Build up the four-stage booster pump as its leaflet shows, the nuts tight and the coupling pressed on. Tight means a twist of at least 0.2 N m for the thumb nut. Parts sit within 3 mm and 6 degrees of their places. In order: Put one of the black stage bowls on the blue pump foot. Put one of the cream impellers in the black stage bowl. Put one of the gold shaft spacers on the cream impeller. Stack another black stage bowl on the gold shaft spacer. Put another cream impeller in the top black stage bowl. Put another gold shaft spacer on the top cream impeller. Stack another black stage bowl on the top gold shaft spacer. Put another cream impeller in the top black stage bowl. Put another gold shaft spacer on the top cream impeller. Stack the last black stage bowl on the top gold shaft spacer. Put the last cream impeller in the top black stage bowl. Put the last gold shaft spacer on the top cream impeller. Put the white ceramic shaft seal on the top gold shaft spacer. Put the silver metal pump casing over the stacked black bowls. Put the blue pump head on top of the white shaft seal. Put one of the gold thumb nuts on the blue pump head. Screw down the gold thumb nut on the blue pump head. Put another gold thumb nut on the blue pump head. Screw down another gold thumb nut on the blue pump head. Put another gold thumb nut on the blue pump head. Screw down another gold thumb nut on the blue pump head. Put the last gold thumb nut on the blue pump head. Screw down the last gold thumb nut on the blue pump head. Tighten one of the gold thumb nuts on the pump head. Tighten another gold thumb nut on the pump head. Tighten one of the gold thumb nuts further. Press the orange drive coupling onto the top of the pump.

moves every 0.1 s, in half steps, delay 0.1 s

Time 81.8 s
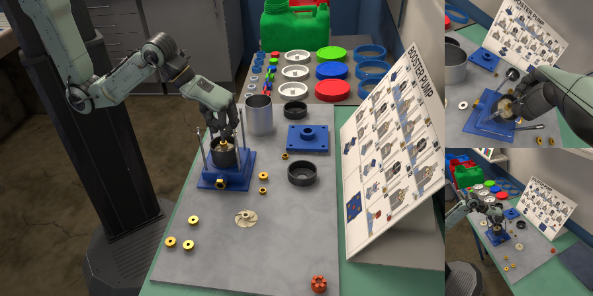C537 R484642461501600500593499462016t518538649i531574650m508573649r487549574e385627499

R525416526t501489500i500511500m500511500r500500504
R546450549t501489500i500511500m501511500r500500503
R565488570t500489500i500511500m501511500
R572510578501498502500t500489500i500511500m500511500
R572518578t500489500i500511500m500511500
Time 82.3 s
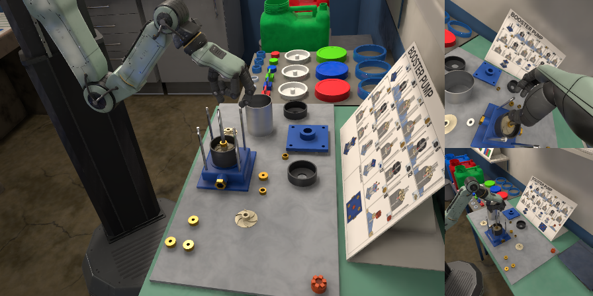C537 R496629473500600500593500462050t519522649i531591650m508591649r487549579e400626495

R570522577t500489500i500511500m500511500
R567526576t500489500i500510500m500511500
R569528575t500488500i500510500m500511500
R569530575t500488500i500510500m500511500
R569530575
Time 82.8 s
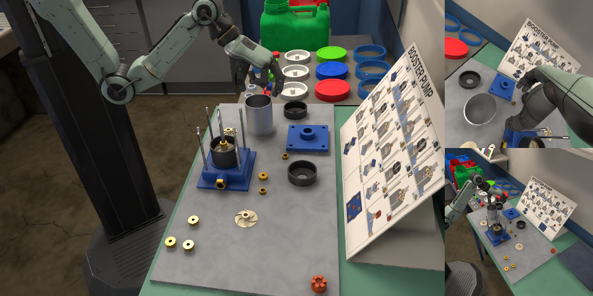C537 R515636495499600500593501463085t519504649i531609650m508608649r487549579e411623500

R569528575499498498500
R569528575
R569530575
R569534573
R564540570
